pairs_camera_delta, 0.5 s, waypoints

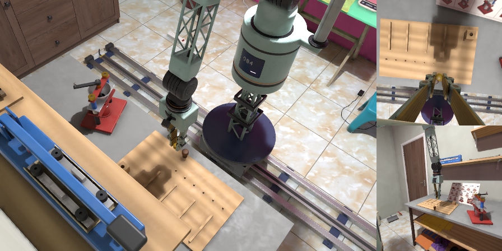R -47 69 1329, -6 60 80, -73 -57 37, 21. Camera 1262, 7 -59 -80

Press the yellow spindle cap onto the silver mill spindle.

position x=-145 y=-138 z=-2 rotation rx=-0.2 ry=+8.3 rz=+12.1 grip=-9
